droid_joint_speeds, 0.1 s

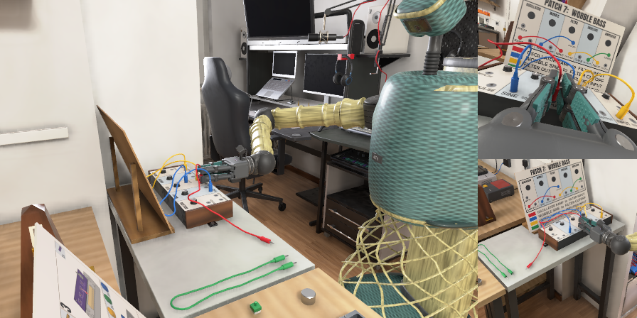R joints 79 43 85 122 -18 60 97, 797 -8 83, 94 35 1, 35 -94 1, 10. Torso joints 472. Base. Camera 846 1029 471, -15 -94 -31, -99 16 -1

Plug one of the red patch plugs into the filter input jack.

[-0.01, 0.00, 0.00, -0.01, -0.01, 0.00, 0.01, 1.00, 0.000, 0.000, 0.000, 0.00]
